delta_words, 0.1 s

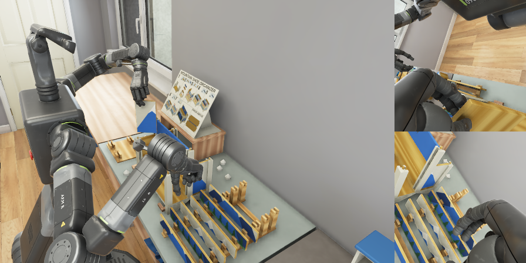R -23 557 648, 0 100 1, 47 -1 88, 36, tips 15 22 124, 24 72 126, 6 72 125, -10 40 66, -21 39 59. L -228 493 1128, 23 97 -3, 13 -1 99, 3, tips 15 -37 124, 23 -56 125, 5 -55 125, -10 -40 61, -20 -36 57. Base. Camera 1719, 2 49 87, 100 -4 0

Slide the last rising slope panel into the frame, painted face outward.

R right 0 tipaway 0 open 1t500500500i500500500m500500500r500500500l500500500 L right 39 up 13 near 44 ccw 9 close 3t502479491i498513494m500512493r500500500l501500500 B500500500
